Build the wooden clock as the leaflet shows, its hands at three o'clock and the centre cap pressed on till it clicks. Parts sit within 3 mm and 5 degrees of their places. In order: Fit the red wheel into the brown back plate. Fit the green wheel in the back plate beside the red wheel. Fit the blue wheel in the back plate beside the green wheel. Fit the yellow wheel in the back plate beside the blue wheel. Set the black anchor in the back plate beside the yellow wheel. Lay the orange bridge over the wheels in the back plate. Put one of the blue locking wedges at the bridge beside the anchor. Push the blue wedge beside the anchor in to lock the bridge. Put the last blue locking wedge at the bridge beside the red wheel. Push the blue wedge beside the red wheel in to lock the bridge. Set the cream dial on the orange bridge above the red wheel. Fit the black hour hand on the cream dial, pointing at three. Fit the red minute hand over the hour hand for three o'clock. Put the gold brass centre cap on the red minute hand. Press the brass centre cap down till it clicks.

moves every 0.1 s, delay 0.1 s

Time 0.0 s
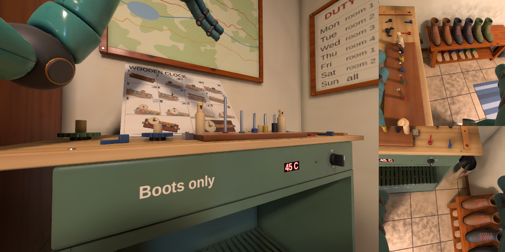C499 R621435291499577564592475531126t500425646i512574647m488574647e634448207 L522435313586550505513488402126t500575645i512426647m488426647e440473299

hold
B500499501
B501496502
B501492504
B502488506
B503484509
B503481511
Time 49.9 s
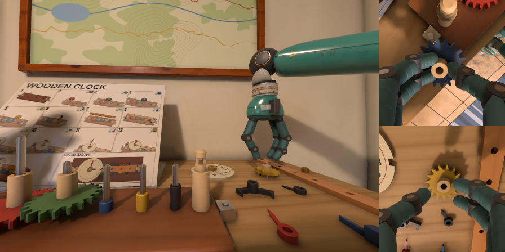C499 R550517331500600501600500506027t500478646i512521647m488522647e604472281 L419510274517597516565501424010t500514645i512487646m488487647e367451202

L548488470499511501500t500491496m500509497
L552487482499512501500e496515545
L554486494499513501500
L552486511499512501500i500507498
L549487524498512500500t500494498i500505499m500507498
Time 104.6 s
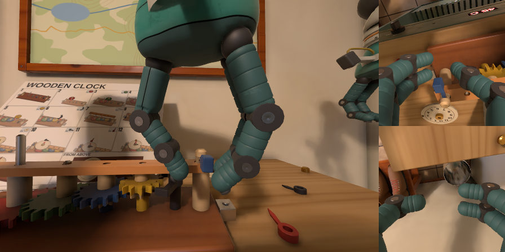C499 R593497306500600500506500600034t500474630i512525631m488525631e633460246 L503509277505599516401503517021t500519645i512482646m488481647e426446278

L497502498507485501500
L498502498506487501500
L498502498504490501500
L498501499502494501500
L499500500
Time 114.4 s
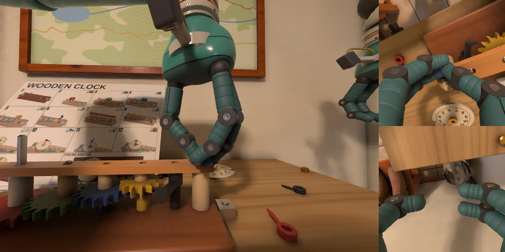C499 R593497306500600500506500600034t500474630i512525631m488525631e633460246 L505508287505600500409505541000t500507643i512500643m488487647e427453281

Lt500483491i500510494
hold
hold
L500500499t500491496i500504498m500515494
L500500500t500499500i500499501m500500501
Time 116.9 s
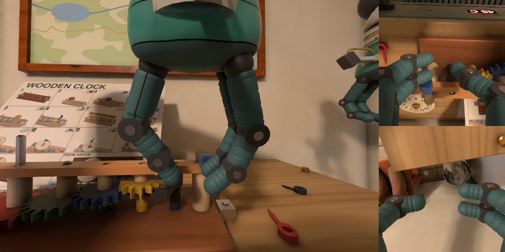C499 R593497306500600500506500600034t500474630i512525631m488525631e633460246 L502510278499597526400500495020t500518645i512482646m488481647e430443277

hold
hold
L500501504
L501501509
L500501510
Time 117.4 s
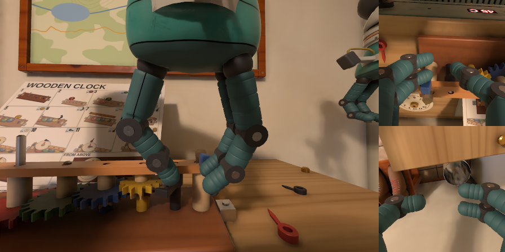C499 R593497306500600500506500600034t500474630i512525631m488525631e633460246 L502510280499597526400500495020t500518645i512482646m488482646e430444278

L500500509500499501500
L499500508
hold
Lm500499501
hold
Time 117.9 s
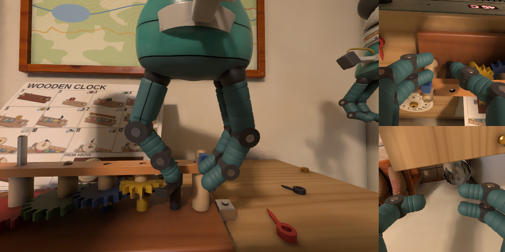C499 R593497306500600500506500600034t500474630i512525631m488525631e633460246 L502511281498597525400499495019t500518645i512482646m488483646e430444278

hold
L499501505
L499502504m500499501
L499503504
L499504504
L499504505m500498501
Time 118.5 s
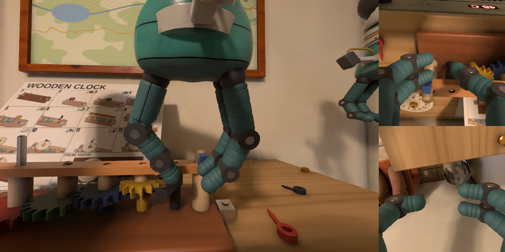C499 R593497306500600500506500600034t500474630i512525631m488525631e633460246 L502511281498597525400499495019t500518645i512482646m488483646e430444278

L499502506m500497502
L499501506
hold
Lm500496502
hold
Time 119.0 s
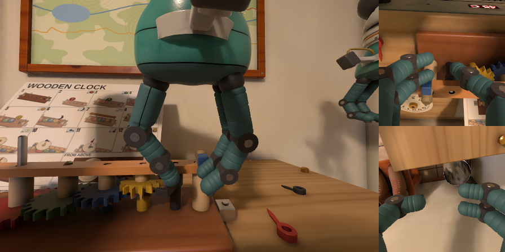C499 R593497306500600500506500600034t500474630i512525631m488525631e633460246 L502512282498597525400499495019t500518645i512482646m488483647e429445278

hold
L500500505
L500498505m500496501
L500497506
L500497506m500496501
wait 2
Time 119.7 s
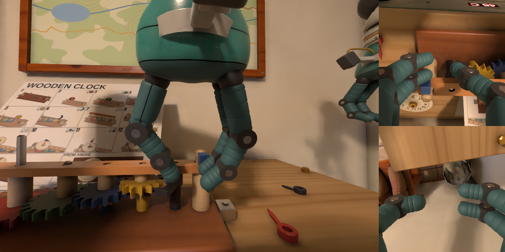C499 R593497306500600500506500600034t500474630i512525631m488525631e633460246 L502511282498597525400499495020t500518645i512482646m488481647e429444278

Lm500498500
Lm500499500
hold
L500499506
L500500508
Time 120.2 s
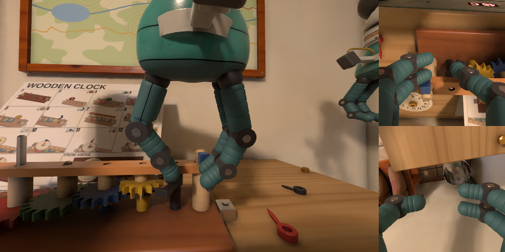C499 R593497306500600500506500600034t500474630i512525631m488525631e633460246 L502511283498597525400499495020t500518645i512482646m488480647e429444278

L500500507m500500499
Lm500500499
hold
L500499505501499499500m500501500
hold
hold
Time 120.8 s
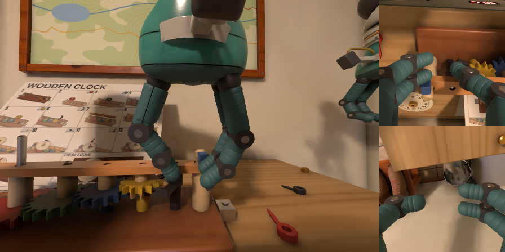C499 R593497306500600500506500600034t500474630i512525631m488525631e633460246 L502511283498597525400499495020t500518645i512482646m488481646e429445278

L500501505
L500503503
L499502500e501495498
L499500496m500500501e501495498
hold
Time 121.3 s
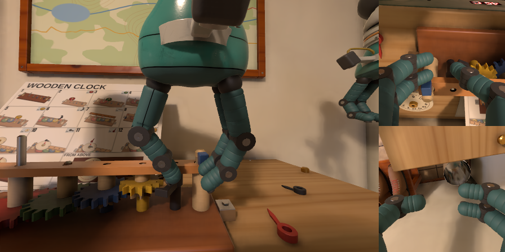C499 R593497306500600500506500600034t500474630i512525631m488525631e633460246 L502512283498597526400500495020t500518645i512482646m488482646e429444278

L500500498
hold
hold
R490504505 L500487499
R478508510 L496475498500499500500t500501500i500499500
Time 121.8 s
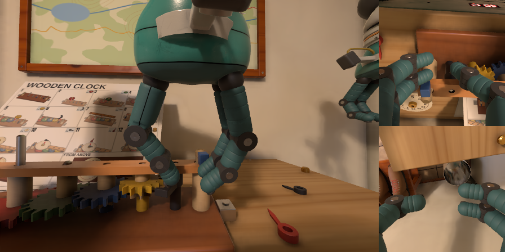C499 R593497306500600500506500600034t500474630i512525631m488525631e632460247 L502511282498597526400500494019t500518645i512482646m488482647e429443277

R465511515 L480472495499494498500
R457514518 L463478489498488497500
R451516521 L450490485498483496500
R449517522 L444502483498481496500e445499473
R448518522 L443509483497479496500
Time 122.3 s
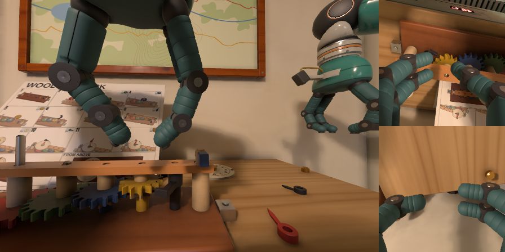C499 R574504314500600499506501600034t500474630i512525631m488525631e624466262 L488500277498597524402504478021t500519645i512481646m488482647e414439270

R451517520 L446510484497479496500
R464512515 L460508489498484497500
R477507509e484501513 L474504494498489498500
R484506507 L481503497498491499500
R485506507 L482503497499492499500
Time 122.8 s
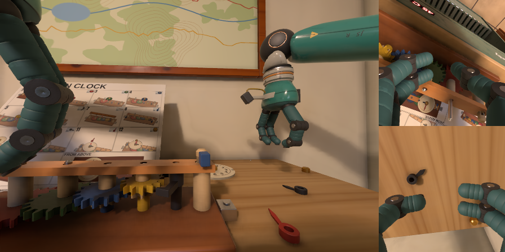C499 R551511323500600499506500600034t500474630i512525631m488525631e607470279 L462504270499598519416509447021t500519645i512481646m488482647e388443253

R484505507 L481503497499492499500
R483505507 L481503497499492499500e483524493
R483506507 L481503498499492499500e483545504
R483506508 L480504500499492499500e484548503
R483507508 L479505500499491499500e486536495
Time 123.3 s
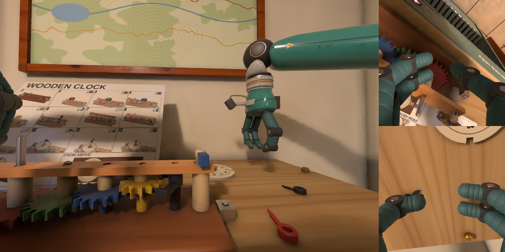C499 R542515327500600499506501600034t500474630i512525631m488525631e600472284 L452506269498599516425510435021t500519645i512481646m488482647e378458250

R483504507 L479503500499491499500e486522486
R484506506 L480503499499491499500e487511481
R482507508 L479504500499491499500e486501474
R471510513 L466506502498485498500
R460513517 L451509505497478497500
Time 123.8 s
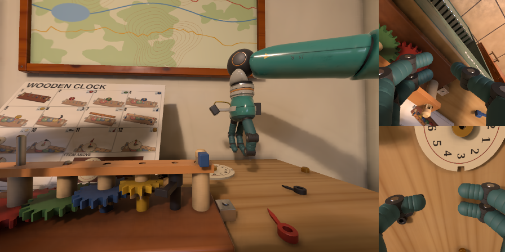C499 R532518332500600499506501600034t500474630i512525631m488525631e589474289 L440508269498599514438510422021t500519645i512481646m488482647e369463235

R462512515 L442509509497476497500
R472510511 L442509512498477498500
R485506507 L444509515498477499500
L444509517498479499500
L444509517498481499500
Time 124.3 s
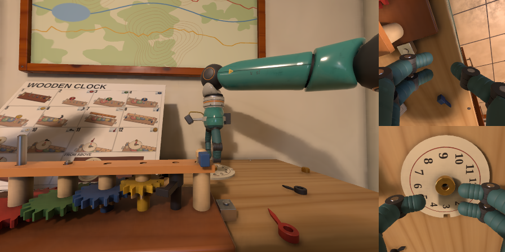C499 R518523338500600499506501600034t500474630i512525631m488525631e576475292 L409514275497600507478507403021t500519645i512481646m488482647e366455209

L447509516498483499500
L460510512499489500500
L473511508500494501500
L487508504
hold
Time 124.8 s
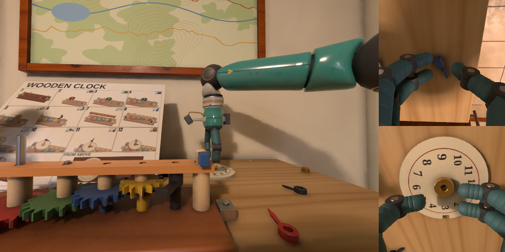C499 R518523338500600500506500600034t500474630i512525631m488525631e576475292 L387519281497600504500504400021t500519645i512481646m488482647e366455207

L500500501500500500500
hold
R500500500
hold
hold
L501499500
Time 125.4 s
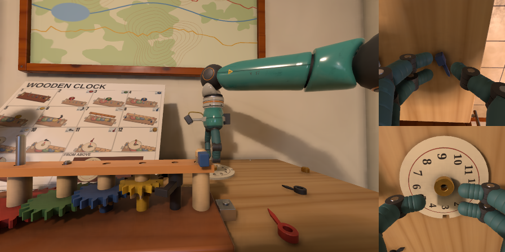C499 R518523338500600500506500600034t500474630i512525631m488525631e576475292 L386519282497600504500504400021t500519645i512481646m488482647e366455208

hold
hold
hold
L500511500
L499521501501501500500
L499521501
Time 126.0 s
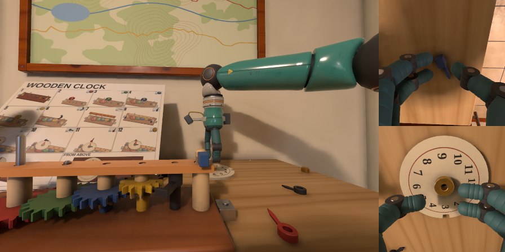C499 R518523338500600500506500600034t500474630i512525631m488525631e576475292 L386524282497600505499505400021t500519645i512481646m488482647e366456208

L499514500
L500508500
L500503500
hold
Lt500501501
L500502500
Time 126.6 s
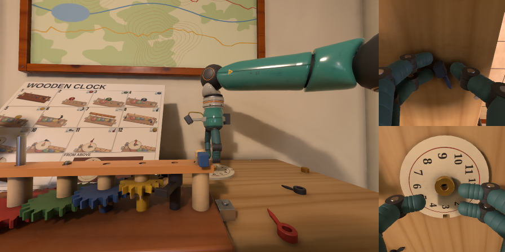C499 R518523338500600500506500600034t500474630i512525631m488525631e576475292 L386527282497600505499505400020t500519645i512481646m488482647e365456209

L500500500
L500498501t500498501i500504500m500505499
L500497501t500496500m500506499
L500498500t500495500i500504500m500506499
Lt500495500i500504500m500505500
Lt500495500i500504500m500504500
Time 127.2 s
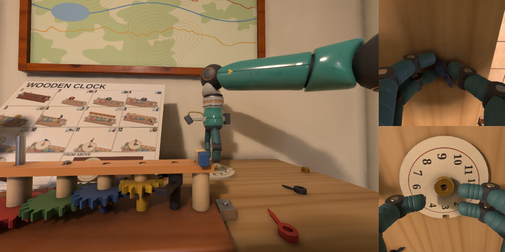C499 R518523338500600500506500600034t500474630i512525631m488525631e576475292 L386526282497600505499505400010t500514645i512486646m488488646e366456208

Lt500495500i500504500m500504500
Lt500500499i500505500m500499500
Lt500501500i500505500
Li500505500m500500499
Li500505500
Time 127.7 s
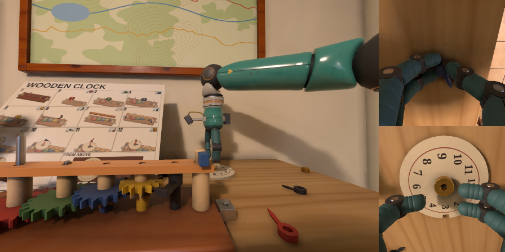C499 R518523338500600500506500600034t500474630i512525631m488525631e576475292 L386526282497600505499505400006t500514646i512492647m488488647e366456208

Lt500497499i500501499m500503499
Lt500493497i500503498m500506498
Lt500490495i500505497m500508497
Lt500493497i500503498m500506498
L501498500500501500500i500502499m500507498
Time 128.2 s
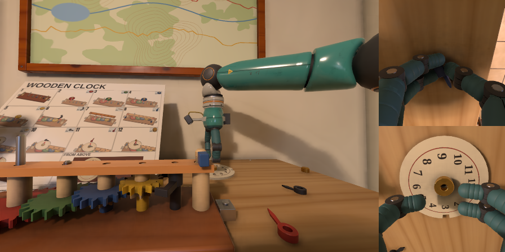C499 R518523338500600500506500600034t500474630i512525631m488525631e576475292 L386526282497600505499505400001t500510644i512497644m488489646e366456208

L503489500499505500500m500508497
L506479499499511500500
L515476498499522499500t500494498m500509496
L524478496499532499500
L528483496499537499500
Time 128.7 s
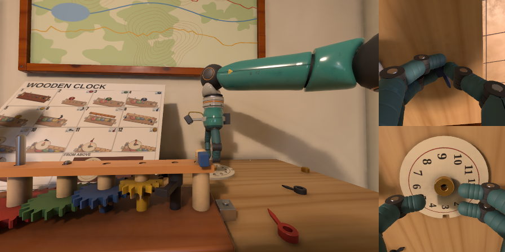C499 R518523338500600500506500600034t500474630i512525631m488525631e576475292 L393517281499600504468504405001t500510644i512497644m488489646e366455209

L528487496499539499500
L528489496499540499500m500509496
L527489496500540499500t500493497m500510496
L526489496500539498500i500501500
L527489496500540498500t500492497e500504513
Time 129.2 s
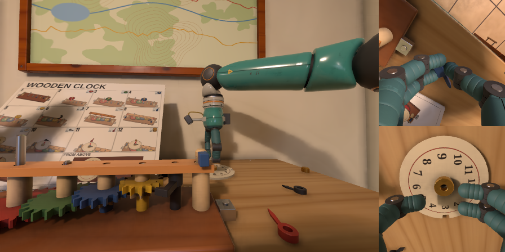C499 R518523338500600500506500600034t500474630i512525631m488525631e576475292 L408510279504600503413505452000t500510645i512497644m488489646e365458214

L528490496501540498500
L528489497502539498500i500502500m500511496
L529489496502538498500
L529490496502536498500
L523500497501529498500
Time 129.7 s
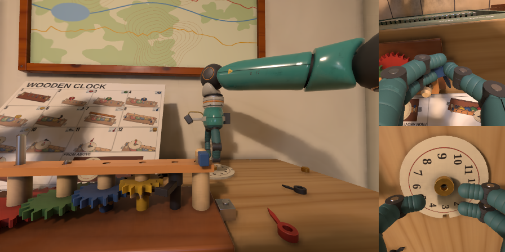C499 R518523338500600500506500600034t500474630i512525631m488525631e576475292 L424504277509600502403508522000t500510645i512497645m488489646e366462225

L515510498501520499500
L507510499501510499500
hold
L500500500500500500500
hold
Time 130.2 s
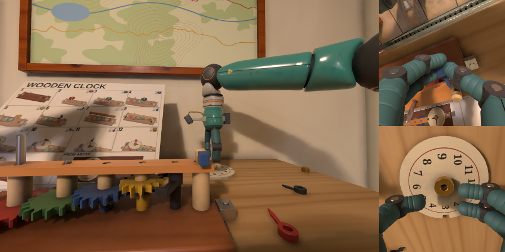C499 R518523338500600500506500600034t500474630i512525631m488525631e576475292 L428507276510599501409509541000t500510645i512497645m488489647e367464227

hold
hold
Li500501499m500512495
hold
L499501500
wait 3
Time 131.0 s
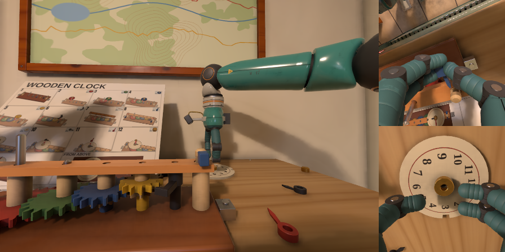C499 R518523338500600500506500600034t500474630i512525631m488525631e576475292 L427507276510599501409509540000t500510645i512498644m488489646e367464227

L500499502497500499500
L499499504494500499500
L499501506495500500500t500493497i500499500m500513494
L499502506
L499502505501499500500
L500501505503499500500
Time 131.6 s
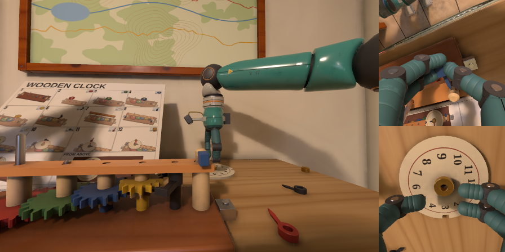C499 R518523338500600500506500600034t500474630i512525631m488525631e576475292 L427507278511599495409512540000t500510645i512496645m488489646e367466231

L500501505505500500500
L500501505506501500500
L500501504504500500500i500502500m500512495
hold
hold
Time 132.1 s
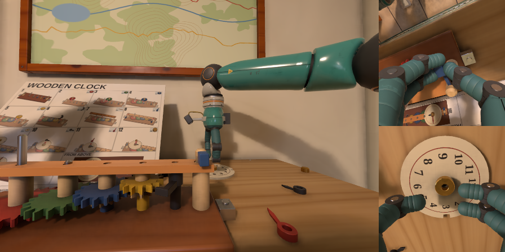C499 R518523338500600500506500600034t500474630i512525631m488525631e576475293 L427508280511599502409509540000t500510645i512496645m488489646e367466230

L500501502500500500500t500495498i500502499m500510496
L500500500499500500500t500498500i500501500m500503499
Lt500501500i500499500m500499500
Lt500502500i500497500m500498500
L500500500t500503500i500496500m500497500
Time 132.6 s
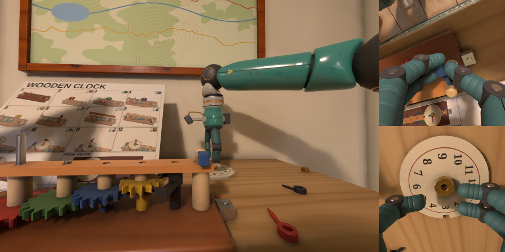C499 R518523338500600500506500600034t500474630i512525631m488525631e576475292 L427508280511599501409509540003t500511645i512495646m488487647e367466230

Lt500504500i500495500m500496500
L500500499t500507500i500488501m500494500
L500500497t500505500i500490501m500497500
L500499489
L501499481500499500500
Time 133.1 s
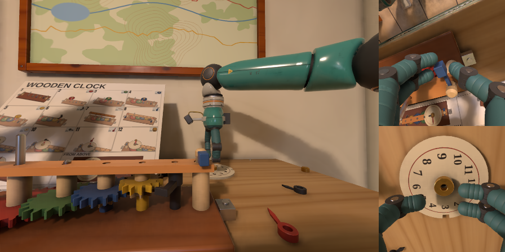C499 R518523338500600500506500600034t500474630i512525631m488525631e576475292 L427507279511599501409509540018t500518645i512484646m488482646e367465228

L500501484502494501500
L498502491505490501500
L497502496506487501500
L496503497507485502500
L496503497507485502500
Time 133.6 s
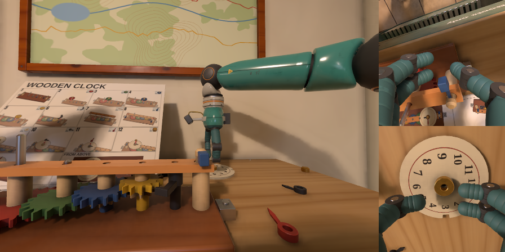C499 R518523338500600500506500600034t500474630i512525631m488525631e576475292 L426508273508599510403505525019t500519645i512482647m488482646e366459218

L497503498508485502500
L497503498507486501500
L497502498506487501500
L497501499505490501500
L498501499504493501500
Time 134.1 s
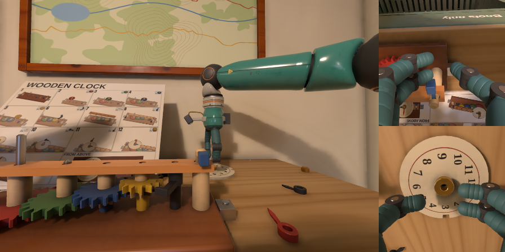C499 R518523338500600500506500600034t500474630i512525631m488525631e576475292 L424509272501597522400501502019t500519645i512482647m488482646e366455211

Le500503500
L500500500500499500500
hold
hold
L500501505
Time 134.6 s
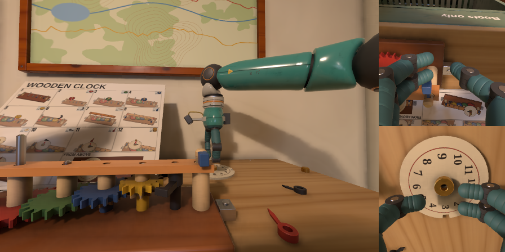C499 R518523338500600500506500600034t500474630i512525631m488525631e576475292 L424510272499597525400500495019t500519645i512482647m488482646e366455210

L500502509501499501500
L500502510
L500500510
L499500511
L499501511m500499501
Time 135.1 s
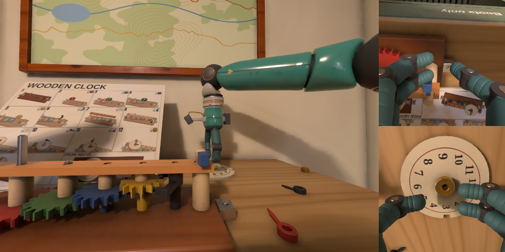C499 R518523338500600500506500600034t500474630i512525631m488525631e576475293 L424510275498597526400499495019t500519645i512482647m488483646e365461217

L499502510m500498501
L499503508
L499502508
L498500508m500496502
L498499508
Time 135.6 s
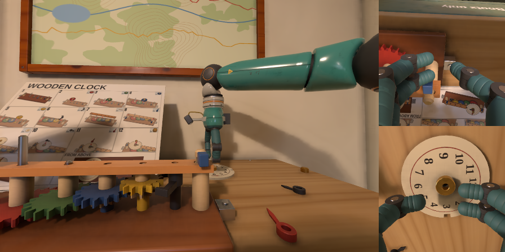C499 R518523338500600500506500600034t500474630i512525631m488525631e576475293 L424511277498597526400499495018t500519645i512482647m488484645e365463219

L499499507m500495502
L499499507m500495502
L499499506m500495502
hold
L500499505
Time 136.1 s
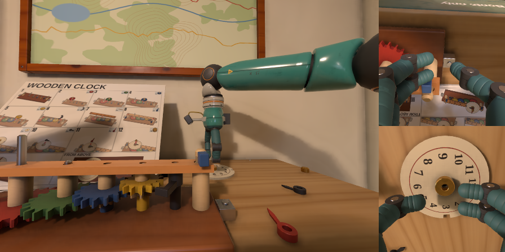C499 R518523338500600500506500600034t500474630i512525631m488525631e576475293 L423510278498597526400499495019t500519645i512482647m488482647e365463219

hold
hold
hold
hold
L499501504
L499503505
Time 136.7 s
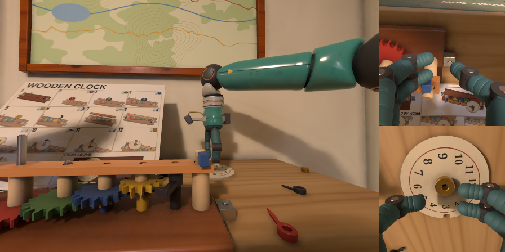C499 R518523338500600500506500600034t500474630i512525631m488525631e576475293 L424510279498597526400499495020t500519645i512482647m488482647e365463220

L499503506
hold
L499501507
L499500508
hold
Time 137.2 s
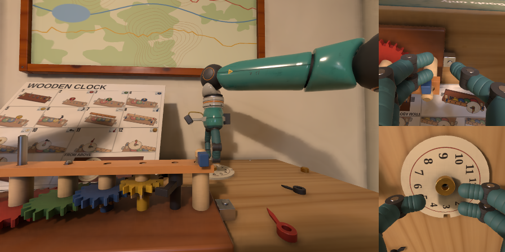C499 R518523338500600500506500600034t500474630i512525631m488525631e576475293 L423511279498597526400499495019t500519645i512482647m488482647e365464221

hold
R499510502500499500500 L500500501
R498518503 L500498496
R498519502500499500500 L498489494500500500500
R499512501 L494478493499504501500
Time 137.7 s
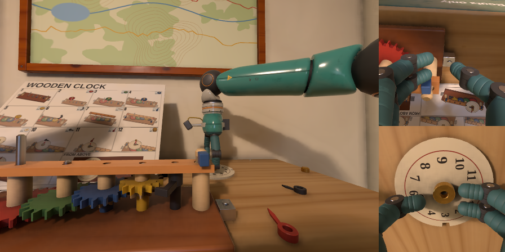C499 R517528338500600500505500600034t500474630i512525631m488525631e576478292 L423509278498597526400499495021t500519645i512482647m488479648e365461217

R500506499 L484475489495516503500m500502499
L476478484491527505500m500503499
L473480483489533506500
L474482484489536505500
L475483485489537503500e507485480
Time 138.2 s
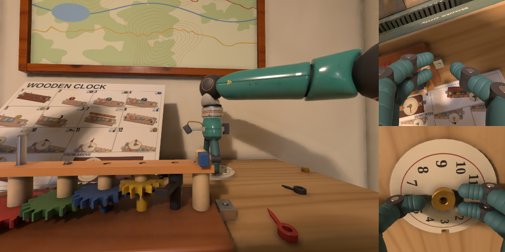C499 R517530338500600500504500600034t500474630i512525631m488525631e576479292 L411497270499599512410494542020t500519645i512482647m488481647e369448202

L475483485490535502500e505491485
L477485486493527501500e505493486
L481487488495519501500e505493487
L489492493497510501500
hold
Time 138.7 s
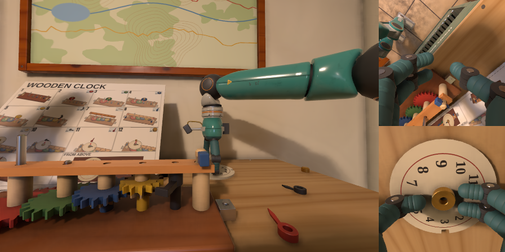C499 R517530338500600500504500600034t500474629i512525631m488525631e576479293 L401490263500600501436499577020t500519645i512482647m488481647e372443195

L500501500
hold
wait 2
Lt500503501i500497501m500498500
L500500500t500517505i500484504m500484504
Lt500537505i500465504m500468504
